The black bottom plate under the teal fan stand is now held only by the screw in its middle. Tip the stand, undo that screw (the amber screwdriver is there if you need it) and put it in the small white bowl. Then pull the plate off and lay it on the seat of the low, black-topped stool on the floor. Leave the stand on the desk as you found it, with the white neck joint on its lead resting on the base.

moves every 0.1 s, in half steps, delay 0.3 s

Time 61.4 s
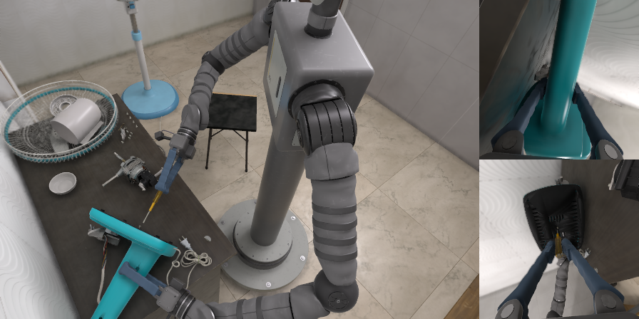C552 R453696369467533411511594531013e488681509 L436713318413496550488405472048e565677296

R500500500450538395500
R500500500450538395500
R500500503448538394500
R500500503448538394500
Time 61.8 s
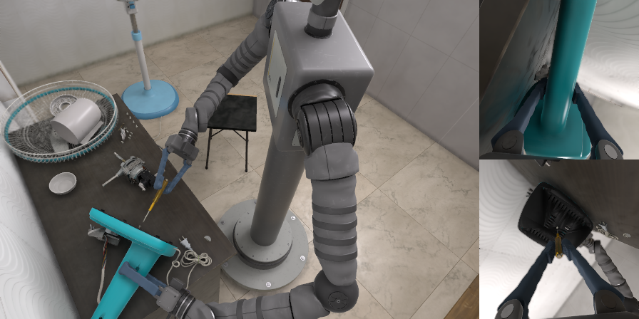C552 R453695369466526410577563489013e503692506 L436713318413496550488405472048e565677296

R500500500448538394500e621538414
R500500500451536397500e620528404
R500500500456532408500e605518407
R500500503465526427500e581506423
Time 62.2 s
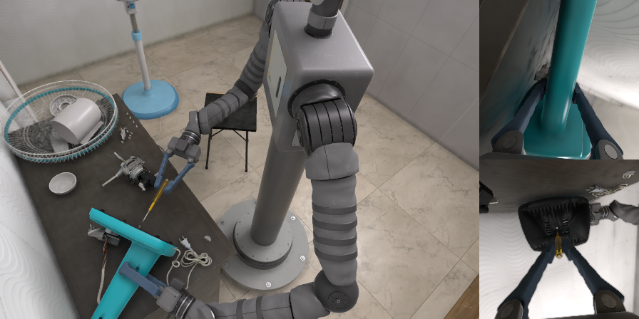C552 R453695370461522411591495459013e522701496 L436713318413496550488405472048e566677296

R499500501479518455500e550502451
R500500500
hold
hold
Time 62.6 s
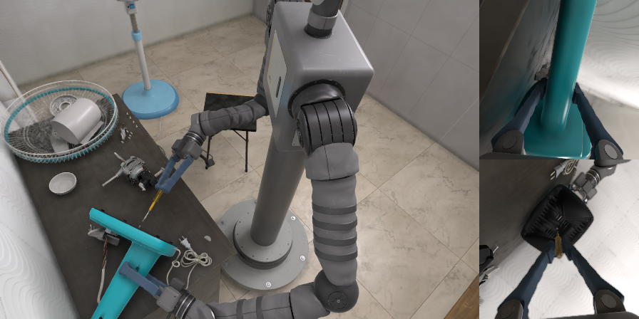C552 R453695370456522413561436453013e541705481 L436713318413496550488405472048e566677296

R500500500500500500500
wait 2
R496504493
R491508487499500501500
R488508484
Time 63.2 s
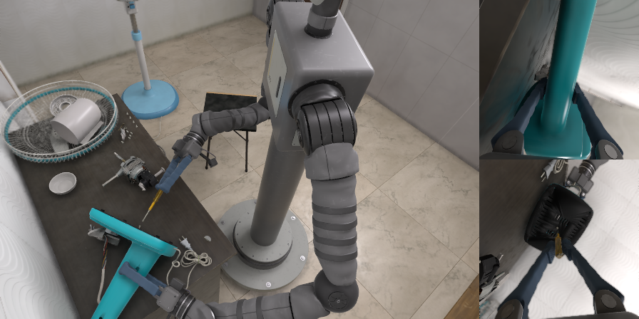C552 R453695370454522414553429453013e544705478 L436713318413496550488405472048e566677296

R491506487
hold
R499502496
hold
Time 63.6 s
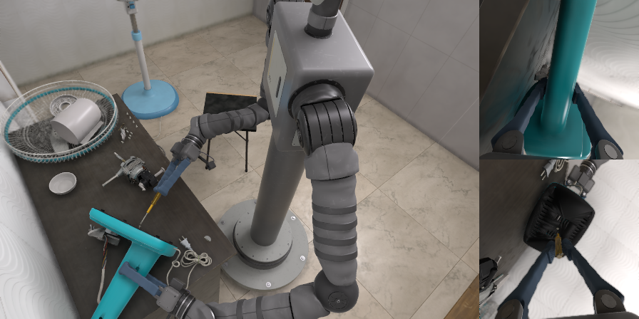C552 R452697368454522414553429454013e543705477 L436713318414496550488405472048e565677296

R500500497
hold
R502498496
hold
hold
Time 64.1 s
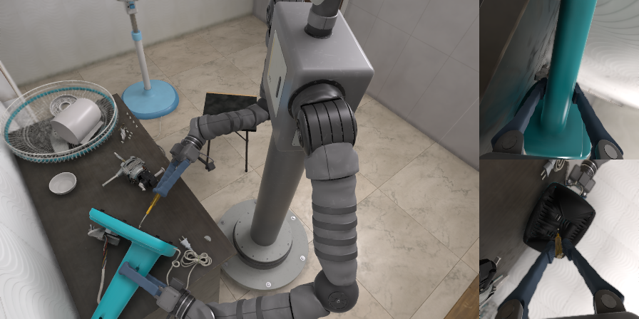C552 R451697367454521414553429454013e542705476 L436713318414496550488405472048e565677296

R502498496
hold
hold
R500498497
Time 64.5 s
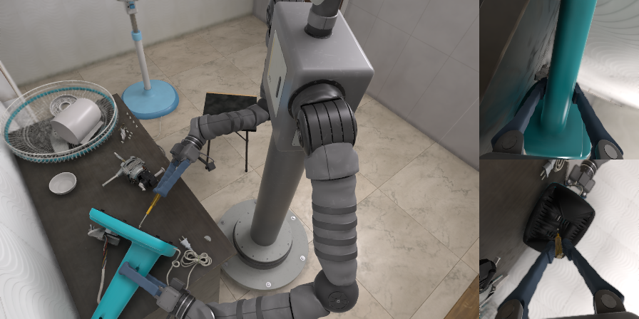C552 R452697367454522414553429454013e543705476 L436713318414496550488405472048e565677296

hold
hold
R499500499
R496502498500498503500
R496502498509490522500
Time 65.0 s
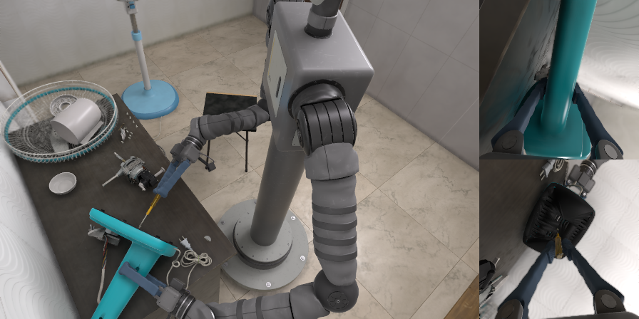C552 R452696367454522414553429453013e543705475 L436713318414496550488405472048e565677296

R497502497520482544500
R497500497534474571500
R500500497543468590500
R500500497548464602500
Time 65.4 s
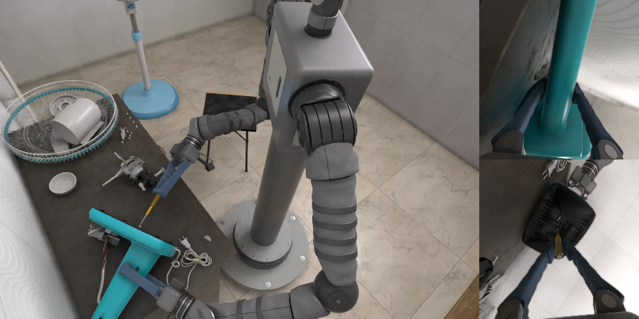C552 R451697367455521413559434453013e541705477 L436713318413496550488405472048e565677296

R499502499549462606500
R499502499552462606500
R499502499552462606500e392450556
R499502499552464606500e400446544
